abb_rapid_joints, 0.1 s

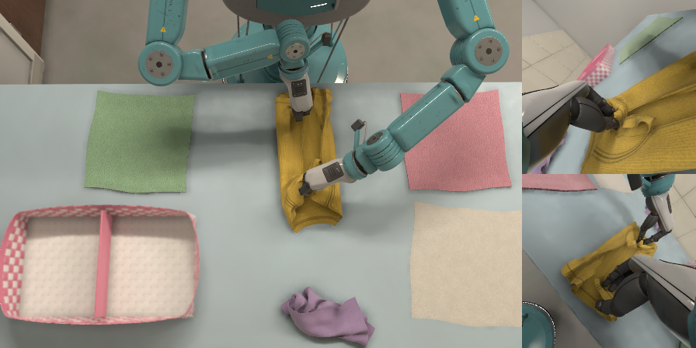R joints 72 16 -90 122 39 -97 89, 355 3 803, -24 -5 -97, 95 20 -24, 28, tips 15 25 124, 21 68 125, 4 68 126. L joints 77 30 -86 79 97 -31 -34, 576 26 804, 10 -24 -97, -36 90 -26, 0, tips 15 -39 126, 22 -51 126, 5 -49 125. Torso joints 241. Base. Camera 843 -85 2042, -23 0 -97, 0 100 0
T_ROB_R: MoveAbsJ [72.2,16.4,-90.4,121.9,39.2,-97.3,88.9], vmax, fine, tool0;
T_ROB_R: g_MoveTo 27.9;
T_ROB_R: Set_thumb [15.2,25.1,124.4];
T_ROB_R: Set_index [21.1,67.9,125.2];
T_ROB_R: Set_middle [4.1,68.0,125.7];
T_ROB_L: MoveAbsJ [77.1,29.6,-86.2,79.3,97.5,-30.6,-33.8], vmax, fine, tool0;
T_ROB_L: g_MoveTo 0.0;
T_ROB_L: Set_thumb [14.7,-38.7,125.6];
T_ROB_L: Set_index [21.8,-50.8,125.8];
T_ROB_L: Set_middle [5.0,-48.7,125.3];
Set_torso [240.6];
Set_base [0.0,0.0,0.0];

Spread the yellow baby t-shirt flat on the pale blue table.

T_ROB_R: MoveAbsJ [72.2,16.4,-90.4,121.8,39.3,-97.2,88.8], vmax, fine, tool0;
T_ROB_R: g_MoveTo 27.7;
T_ROB_R: Set_thumb [15.0,24.5,124.2];
T_ROB_R: Set_index [21.2,68.0,125.4];
T_ROB_R: Set_middle [4.1,67.7,125.8];
T_ROB_L: MoveAbsJ [77.2,29.7,-86.2,79.4,97.4,-30.7,-33.7], vmax, fine, tool0;
T_ROB_L: Set_thumb [18.9,-74.3,108.6];
T_ROB_L: Set_index [18.2,-27.1,114.1];
T_ROB_L: Set_middle [5.1,-38.1,119.1];
Set_base [0.0,-0.1,0.0];
